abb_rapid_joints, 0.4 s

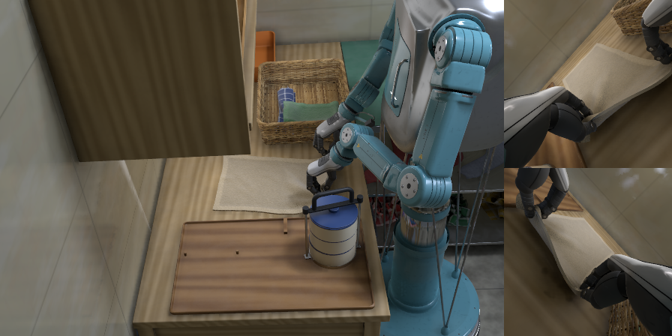R joints 4 30 -62 111 -19 -67 66, 287 -104 34, 1 0 -100, 99 10 1, 0, tips 15 47 122, 21 57 126, 3 56 124. L joints 16 29 -67 109 -4 -72 64, 316 86 47, -9 2 -100, -99 14 9, 0, tips 15 -44 122, 22 -55 125, 3 -54 123. Torso joints 454. Base. Camera 410 1417 1221, 6 -78 -63, -100 -2 -7
T_ROB_R: MoveAbsJ [3.5,30.4,-61.5,111.3,-18.8,-66.8,66.1], vmax, fine, tool0;
T_ROB_R: g_MoveTo 0.0;
T_ROB_R: Set_thumb [14.6,46.8,121.6];
T_ROB_R: Set_index [20.7,56.9,125.5];
T_ROB_R: Set_middle [3.3,55.7,123.6];
T_ROB_L: MoveAbsJ [16.5,28.8,-67.0,108.8,-4.3,-72.1,64.0], vmax, fine, tool0;
T_ROB_L: g_MoveTo 0.0;
T_ROB_L: Set_thumb [15.5,-44.2,122.4];
T_ROB_L: Set_index [21.5,-55.4,124.8];
T_ROB_L: Set_middle [3.2,-53.6,123.4];
Set_torso [453.9];
Set_base [0.0,0.0,0.0];

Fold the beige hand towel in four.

T_ROB_R: MoveAbsJ [1.1,31.1,-61.9,111.8,-21.1,-65.8,67.7], vmax, fine, tool0;
T_ROB_R: Set_thumb [19.6,74.9,105.3];
T_ROB_R: Set_index [19.8,32.1,113.3];
T_ROB_R: Set_middle [4.6,46.0,119.2];
T_ROB_L: MoveAbsJ [10.6,30.0,-69.1,108.2,-18.1,-66.5,70.6], vmax, fine, tool0;
T_ROB_L: Set_thumb [19.8,-74.9,104.5];
T_ROB_L: Set_index [19.3,-32.5,112.8];
T_ROB_L: Set_middle [4.5,-44.5,118.9];
